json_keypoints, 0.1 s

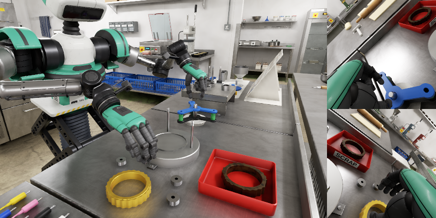R 599 -176 83, 27 0 -96, 96 0 27, 47, tips 15 15 124, 21 78 125, 4 78 125, -13 79 121, -27 81 110. L 536 238 121, 6 -2 -100, -100 4 -6, 20, tips 15 -22 125, 15 -71 126, 7 -43 74, -10 -40 66, -21 -39 60. Base. Camera 905 -506 369, -55 76 -35, 81 58 0
{"right": {"points": [567.3, -176.3, 198.4, 567.0, -176.2, 73.8, 631.8, -176.4, 91.8], "thumb": [15.1, 15.4, 124.4], "index": [21.0, 77.8, 125.5], "middle": [4.0, 77.6, 125.1], "ring": [-12.9, 78.9, 121.2], "little": [-27.4, 80.5, 109.6]}, "left": {"points": [528.6, 240.3, 240.3, 515.9, 239.0, 119.4, 555.5, 237.6, 121.7], "thumb": [15.4, -22.3, 124.6], "index": [15.4, -70.8, 125.6], "middle": [6.6, -43.2, 74.1], "ring": [-9.8, -40.2, 65.6], "little": [-21.5, -38.7, 59.6]}, "base": [0.0, 0.0, 0.000]}

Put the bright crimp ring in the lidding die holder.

{"right": {"points": [531.5, -207.5, 197.3, 530.7, -207.4, 72.6, 595.5, -207.6, 90.3], "thumb": [15.2, 15.5, 124.4], "index": [21.0, 78.0, 125.5], "middle": [4.5, 77.7, 125.0], "ring": [-12.5, 78.8, 121.3], "little": [-28.1, 80.0, 109.7]}, "left": {"points": [528.5, 240.2, 240.4, 515.7, 239.1, 119.4, 555.6, 237.7, 121.8], "thumb": [15.4, -21.9, 124.0], "index": [15.8, -71.2, 125.6], "middle": [6.6, -43.8, 73.6], "ring": [-9.9, -40.1, 65.4], "little": [-21.2, -38.7, 59.6]}, "base": [0.0, 0.1, 0.000]}
